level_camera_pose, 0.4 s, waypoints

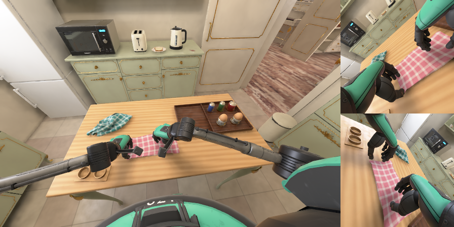R -39 505 267, -1 100 0, -78 0 62, 34, tips 15 23 124, 21 72 125, 4 73 125, -12 72 122, -28 75 109. L -191 512 229, 1 100 -1, 10 -1 -100, 35, tips 15 -22 125, 21 -72 126, 4 -71 126, -13 -73 122, -28 -74 109. Base. Head -8 46. Camera 565, 0 74 68, 100 0 0
R490626317499600500422500562034t500500500i500500500m500500500r500500500l500500500 L452628307501600499510499400035t500500500i500500500m500500500r500500500l500500500 B500500500 E500500

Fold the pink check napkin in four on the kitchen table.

R495626316500600500444500583034t500499500i500500501m500499500r500501499l500501500 L452630307501600499509498400034r500501500
